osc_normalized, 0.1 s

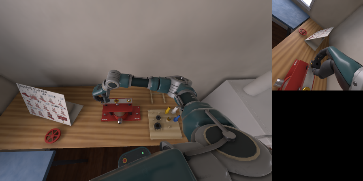R 484 77 279, 2 2 -100, 40 92 2, 29, tips 15 24 124, 24 67 125, 6 68 125, -10 40 60, -21 40 54. Base. Camera 120 -27 839, 53 -18 -83, -33 -94 0

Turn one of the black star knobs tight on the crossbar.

[0.001, 0.002, 0.005, -0.005, -0.015, -0.304, 0.71, 0.000, 0.000, 0.000, 0.000, 0.000, 0.000, 0.000, 0.000, 0.000, 0.001, 0.005, -0.014, -0.003, 0.007, -0.011, 0.000, 0.000, 0.000]
